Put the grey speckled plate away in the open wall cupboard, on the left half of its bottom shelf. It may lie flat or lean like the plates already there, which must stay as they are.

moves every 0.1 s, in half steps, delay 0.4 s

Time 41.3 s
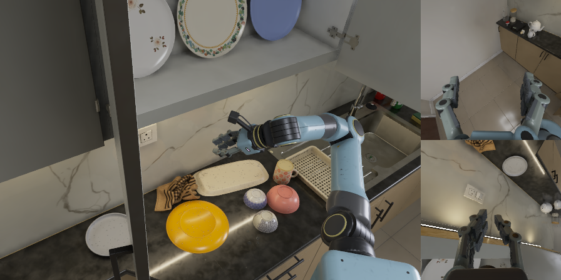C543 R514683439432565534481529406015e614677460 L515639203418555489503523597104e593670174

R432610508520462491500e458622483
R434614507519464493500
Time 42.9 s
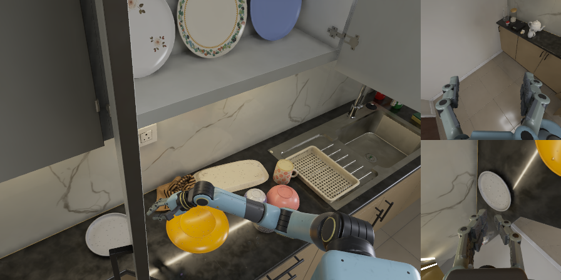C543 R466775445424565508558572461015e585756427 L515639203418555489503523597104e593670174

R476566500520488500500
R482548501514490498500
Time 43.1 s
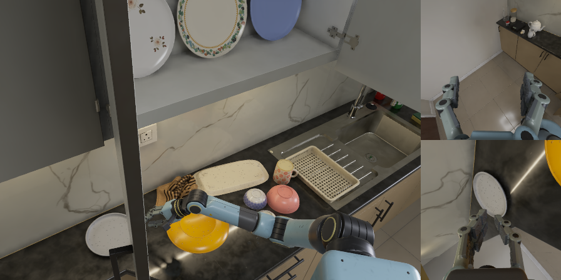C543 R461787445424565508561575473015e581760421 L515639203418555489503524597104e593671174

R490526500508494499500
R496508501
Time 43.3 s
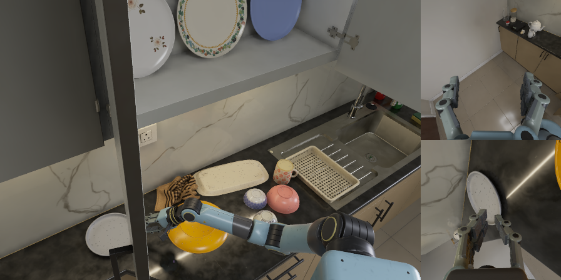C543 R457796445424564509563576483015e577761417 L515639203418555489503523597104e593671174

hold
hold
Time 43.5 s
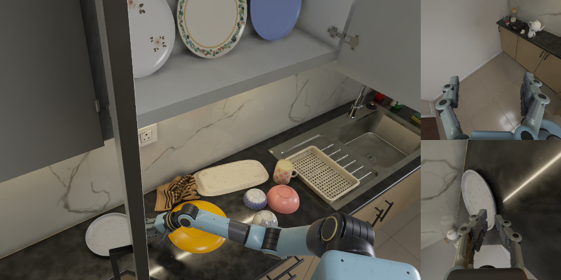C543 R455802445424564510564576490015e574762415 L515639203418555489503524597104e593671174

hold
R500500500
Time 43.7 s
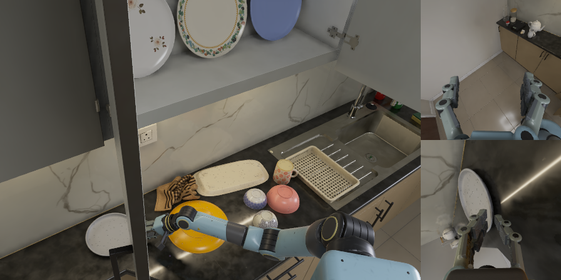C543 R455803445424564510564577492015e574762414 L515639203418555489503524597104e593671174

R498502500
R494506499
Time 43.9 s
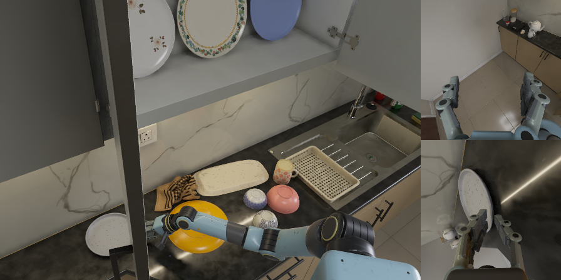C543 R455803445424564510564577491015e574762414 L515639203417555489503524597104e593671174

R494506499
R494508499
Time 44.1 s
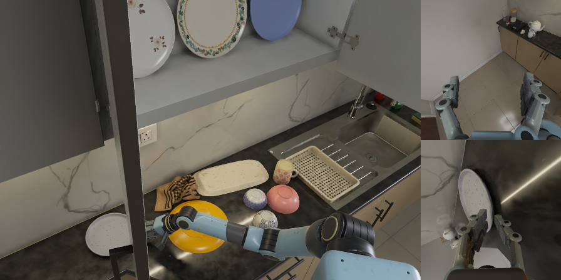C543 R455803445424564510564577491015e574762414 L515639203418555489503524597104e593671174

R494506499502502500500
R494508499
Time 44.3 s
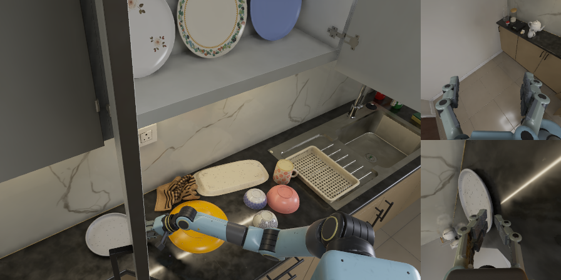C543 R454803445424564510564577491015e573762414 L515639203417555489503523597104e593671174

R494508499
R494506499
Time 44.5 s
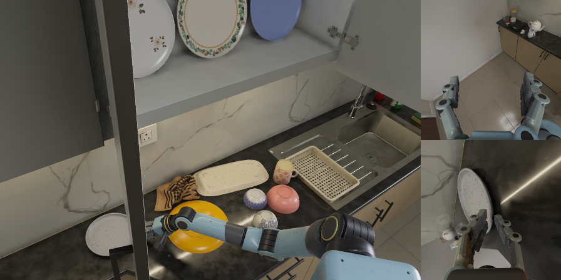C543 R454804445424564510564577492015e572762413 L515639203418555489503523597104e593671174

R490504498
R490504500
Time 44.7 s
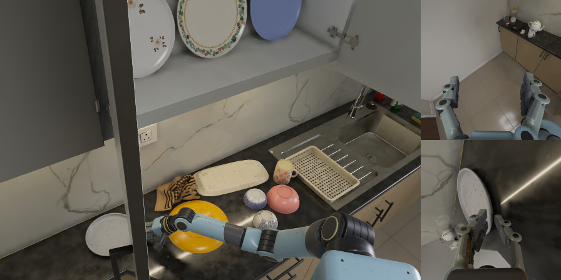C543 R453805444424564511564577492015e572762413 L515639203417555489503524597104e593671174

R489504502
R491502503
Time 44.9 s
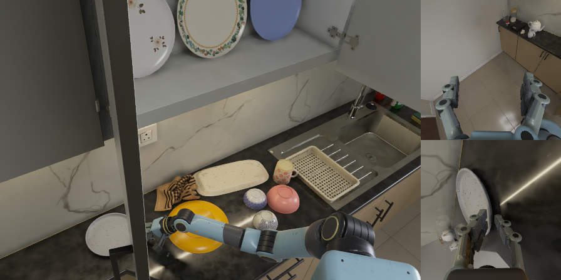C543 R452806444424564511563577492015e571762412 L515639203418555489503524597104e593671174

R491506503
R494508501
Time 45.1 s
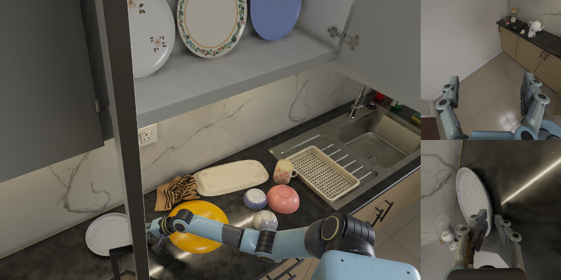C543 R451806444424564511564577492015e569761412 L515639203418555489503524597104e593671174

R496510501
R496508499
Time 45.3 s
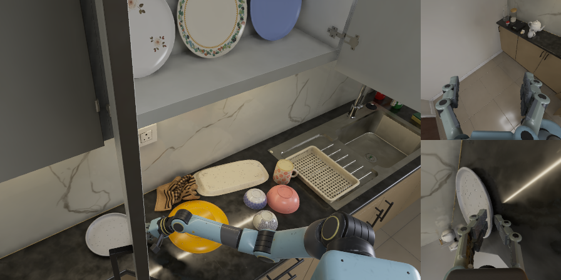C543 R450807445424564511564577492015e568761412 L515639203418555489503524597104e593671174

R500498500
hold
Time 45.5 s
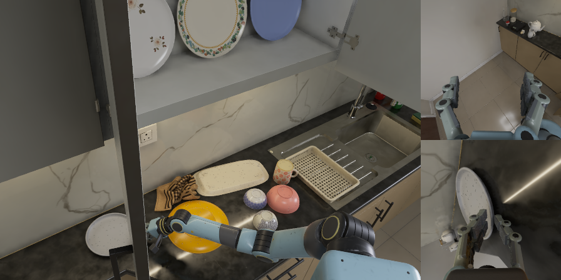C543 R449808445424564511563577492015e567760411 L515639203417555489503524597104e593671174

hold
hold
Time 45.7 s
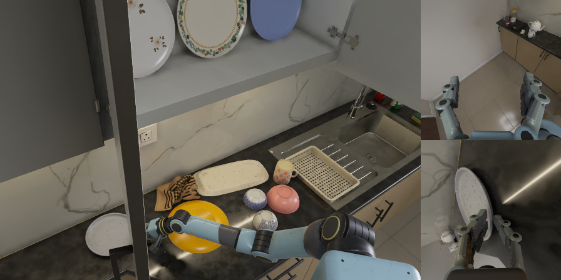C543 R449808445424564511564577492014e566760411 L515639203417555489503523597104e593671174

hold
hold
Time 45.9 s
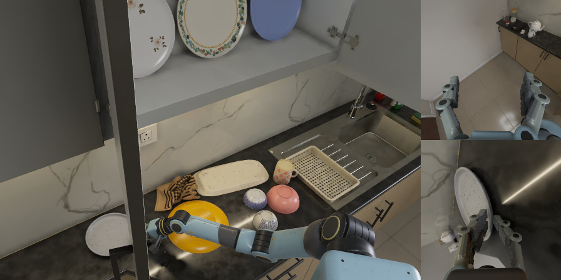C543 R449808445424564511564577492014e567760411 L515639203418555489503524597104e593671174

R496500499
R492500501
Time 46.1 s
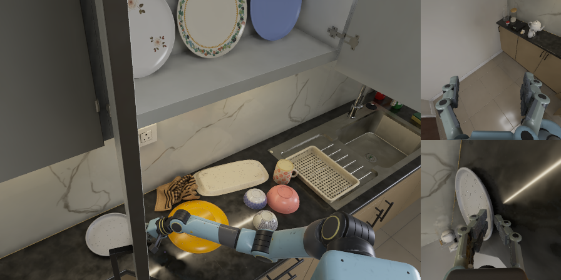C543 R449808445424564511563577492015e567760411 L515639203417555489503523597104e593671174

R490502500
R492502501
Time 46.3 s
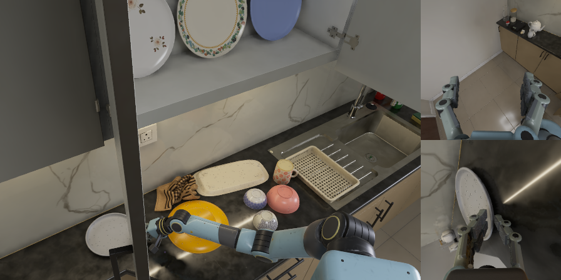C543 R449808445424564511563577492015e567760411 L515639203418555489503523597104e593671174

R496502501
hold
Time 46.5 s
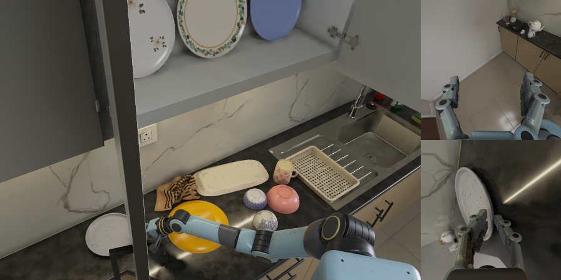C543 R449808445424564511564577492015e566760411 L515639203417555489503523597104e593671174

hold
R500502500500500500485
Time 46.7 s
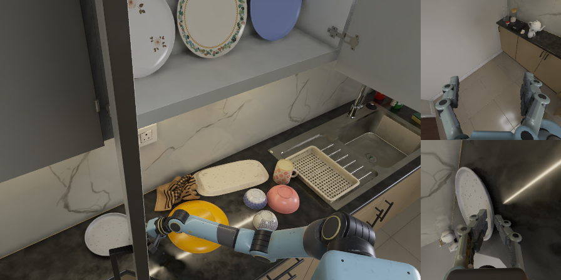C543 R448808445424564511564577492014e565760411 L515639203417555489503523597104e593671174

hold
hold
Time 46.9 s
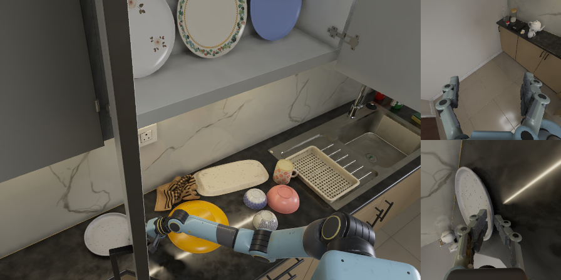C543 R448808445424564511564577492014e565759411 L515639203417555489503523597104e593671174

hold
hold
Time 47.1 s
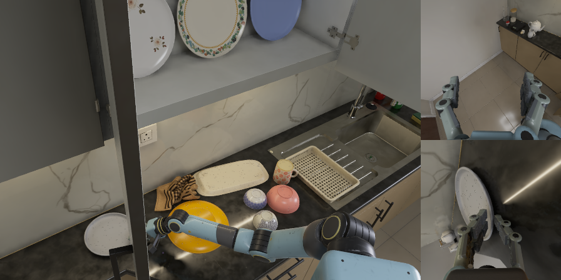C543 R448808445424564511564577492013e565759411 L515639203417555489503523597104e593671174

hold
R500496500
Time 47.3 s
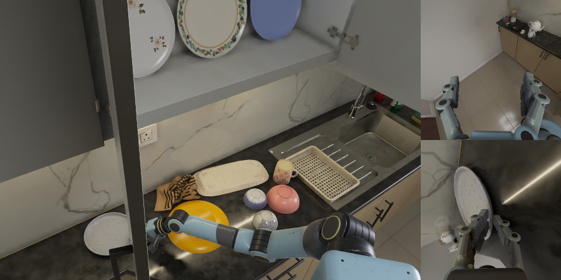C543 R448808445424564511564577492009e565759411 L515639203417555489503523597104e593671174

R500486500
R500472502
